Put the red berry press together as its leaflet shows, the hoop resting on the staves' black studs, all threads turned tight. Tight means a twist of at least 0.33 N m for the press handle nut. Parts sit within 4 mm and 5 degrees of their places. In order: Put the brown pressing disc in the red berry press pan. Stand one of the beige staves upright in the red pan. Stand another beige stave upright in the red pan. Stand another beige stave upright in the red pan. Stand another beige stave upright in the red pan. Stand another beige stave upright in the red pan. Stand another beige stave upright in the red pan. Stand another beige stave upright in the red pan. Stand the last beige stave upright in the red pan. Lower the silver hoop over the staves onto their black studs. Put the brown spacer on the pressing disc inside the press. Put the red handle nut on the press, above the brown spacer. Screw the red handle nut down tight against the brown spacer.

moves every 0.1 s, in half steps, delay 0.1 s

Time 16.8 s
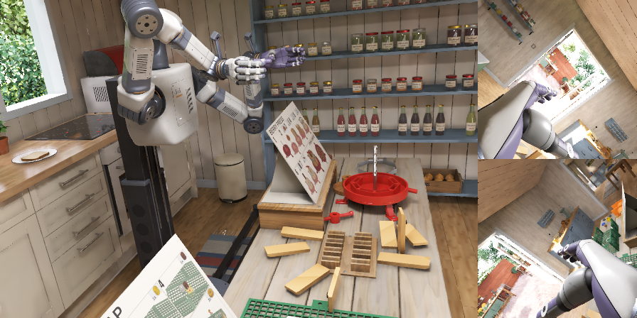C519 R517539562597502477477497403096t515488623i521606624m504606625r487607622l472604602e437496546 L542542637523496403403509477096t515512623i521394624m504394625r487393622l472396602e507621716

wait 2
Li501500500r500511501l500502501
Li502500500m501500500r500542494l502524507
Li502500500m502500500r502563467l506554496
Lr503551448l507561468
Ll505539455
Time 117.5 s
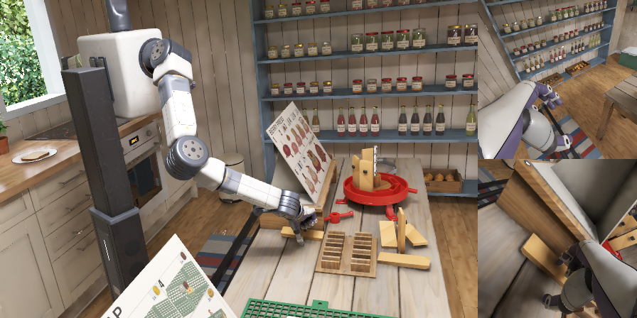C519 R536679551521597508531486594037t515511624i515582626m506544574r490540566l478539560e457588510 L433580745547586481445512417053t515487624i524419626m507419625r490460566l479461560e315539716

R498506499
hold
hold
R497506495
R495506490
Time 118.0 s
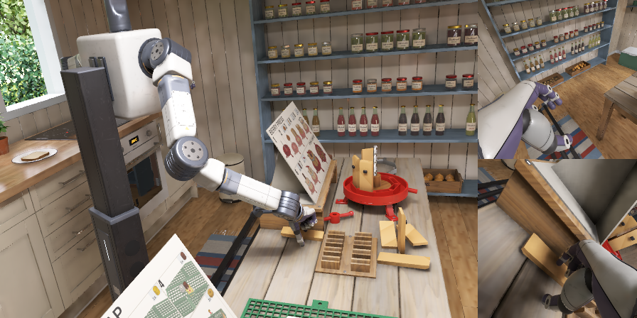C519 R536679551521597509530485594037t515511624i515582625m506544574r490540566l478539560e457589511 L433580745547586481445512417053t515487624i524419626m507419625r490460566l479461560e315539716

R491504482
R488504477i500497500
R486504472
R484504470i501495500e491490489
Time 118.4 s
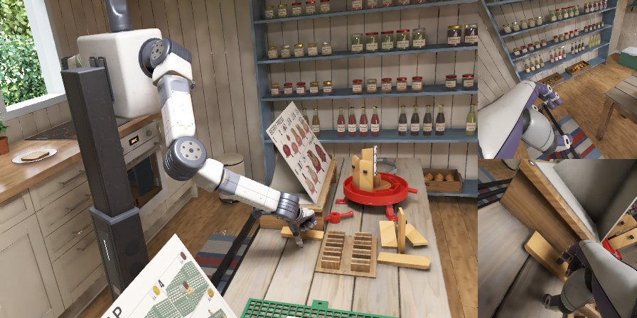C519 R535679548521597509530485594039t515511624i514585625m506544574r490540566l478539560e456588510 L433580746547586481445512417053t515487624i524419626m507419625r490460566l479461560e315539716

R482504469
R484504470i501494500
R490502478498500499500i500499500
R493500483i500501500
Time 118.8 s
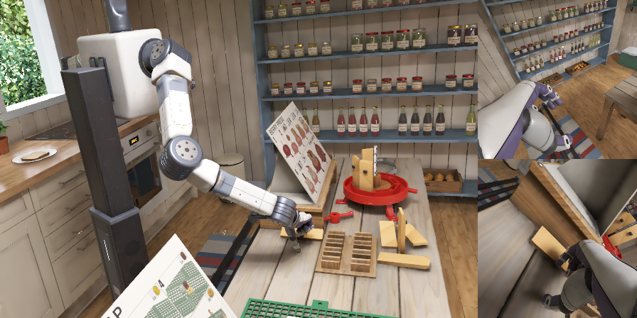C519 R532680542521597508530485594036t515511624i515581625m506544574r490540566l478539560e454587508 L433580745547586481445512417053t515487624i524419626m507419625r490460566l479461560e315539716

Ri500502500
hold
hold
hold
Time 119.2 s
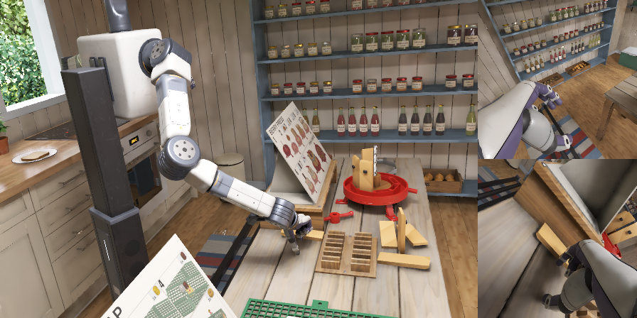C519 R531680540521597508530486594037t515511624i515582625m506544574r490540566l478539560e453587508 L433580745547586481445512417053t515487624i524419626m507419625r490460566l479461560e315539716

R478498510497500501500
R454498521
R430496530495500503500
R422496534495500503500
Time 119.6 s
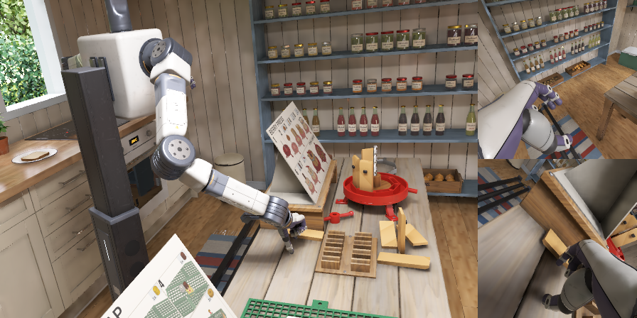C519 R525680543520598506531488594037t515511624i515582625m506544574r490540566l478539560e449585507 L433580745547586481445512417053t515487624i524419626m507419625r490460566l479461560e315539716

R433496540496500501500e461476483
R454500544497500501500
R485502546497500501500
R506504546
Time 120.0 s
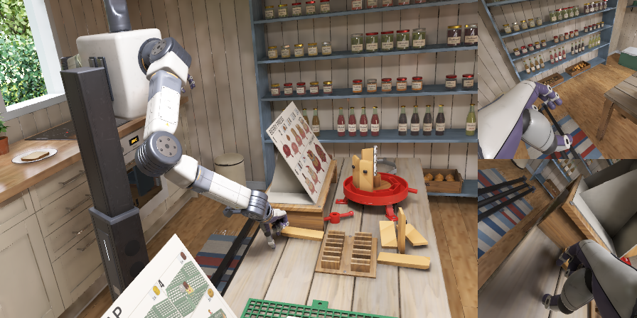C519 R513679551519598503531491595037t515511624i515582625m506544574r490540566l478539560e441581503 L433580745547586481445512417053t515487624i524419626m507419625r490460566l479461560e315539716

R515502540
R515502532
R514502517
R511502504
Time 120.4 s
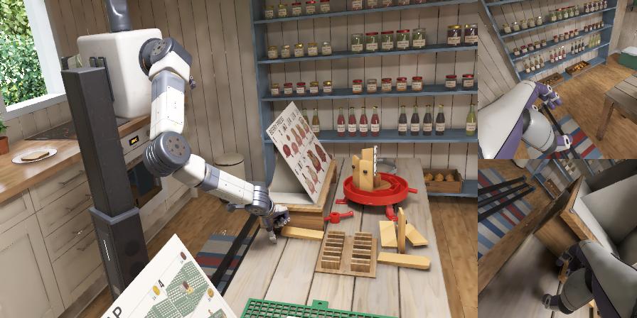C519 R515680559519598503531492595037t515511624i515582625m506544574r490540566l478539560e446582504 L433580745547586481445512417053t515487624i524419626m507419625r490460566l479461560e315539716

R507500498
hold
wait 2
R501500498
R503500499
